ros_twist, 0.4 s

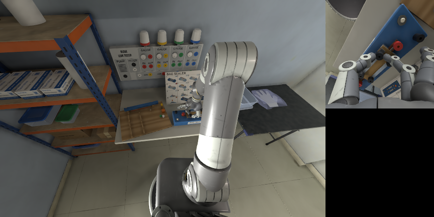R 534 -60 950, 0 0 -100, 73 69 0, 19, tips 0 -23 175, 30 111 167, 0 20 177, -30 107 171. Base. Camera 15 158 1683, 61 1 -79, 2 -100 0

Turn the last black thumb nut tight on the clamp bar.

twist: {linear: {x: -0.002, y: 0.001, z: 0.006}, angular: {x: 0.00, y: 0.00, z: 1.85}}
gripper: {position: 0.027}
thumb: {thumb_x: 0.000, thumb_y: -0.008, thumb_z: 0.001}
index: {index_x: 0.000, index_y: 0.000, index_z: 0.000}
middle: {middle_x: 0.000, middle_y: 0.007, middle_z: 0.001}
ring: {ring_x: 0.000, ring_y: 0.000, ring_z: 0.000}
cmd_vel: {linear: {x: 0.000, y: 0.000}, angular: {z: 0.000}}
